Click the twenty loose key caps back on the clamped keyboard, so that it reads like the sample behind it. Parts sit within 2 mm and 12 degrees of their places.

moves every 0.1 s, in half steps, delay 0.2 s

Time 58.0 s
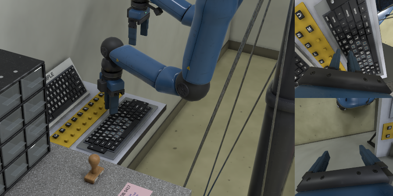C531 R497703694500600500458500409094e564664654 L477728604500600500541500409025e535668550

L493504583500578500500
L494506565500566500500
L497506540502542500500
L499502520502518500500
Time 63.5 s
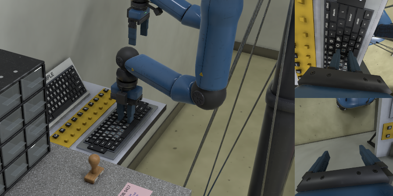C531 R497703694500600500458500409094e564664654 L489733594500600500591500458025e547669539

hold
L500498500
L498488504500506500500
L494482526500530500500
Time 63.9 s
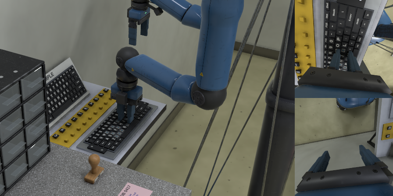C531 R497703694500600500458500409094e564664654 L490733594500600500591500458025e547669539

L489480553500554500500
L483484573500572500500
L477490586500584500500
L478494592500586500500
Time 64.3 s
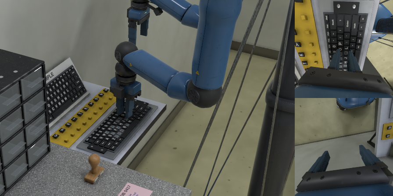C531 R497703694500600500458500409094e564664654 L488730600500600500579500439025e543669543

L478496594500586500500
L478500592500588500500
L480502588502586500500
L483504575502578500500
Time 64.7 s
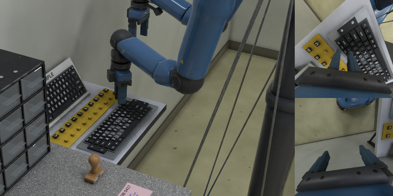C531 R497703694500600500458500409094e564664654 L483728620500600500526500403025e532667558

L486506559500566502500
L490504537500542502500
L495502518502520500500
hold
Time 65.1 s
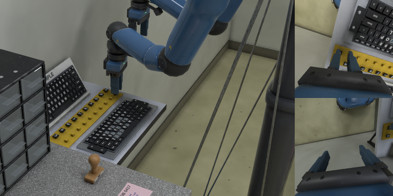C531 R497703694500600500458500409094e564664654 L479730637500600500467499406025e524661572

hold
hold
hold
L500512500
